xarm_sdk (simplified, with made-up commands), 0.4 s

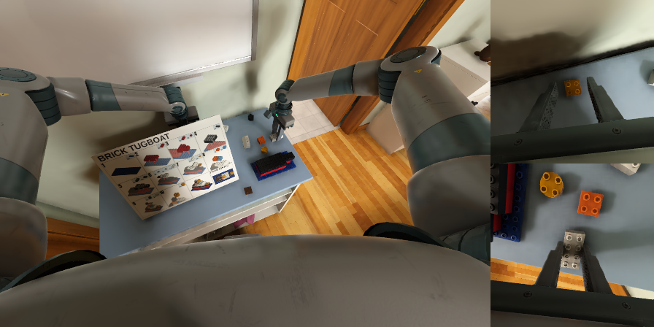R 661 -209 20, 0 0 -100, 92 38 0, 30. L 712 219 48, 30 6 -95, 21 -98 0, 52. Base. Head -5 61. Camera 123 -6 723, 48 -4 -87, -9 -100 0
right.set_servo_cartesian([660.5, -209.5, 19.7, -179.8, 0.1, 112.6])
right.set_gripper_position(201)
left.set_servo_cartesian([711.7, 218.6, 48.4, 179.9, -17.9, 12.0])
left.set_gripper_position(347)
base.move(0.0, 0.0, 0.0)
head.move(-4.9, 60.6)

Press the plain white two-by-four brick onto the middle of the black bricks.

right.set_servo_cartesian([637.0, -203.3, 74.7, -180.2, -0.2, 125.1])
right.set_gripper_position(136)
left.set_servo_cartesian([711.6, 218.6, 48.5, 179.9, -17.9, 12.0])
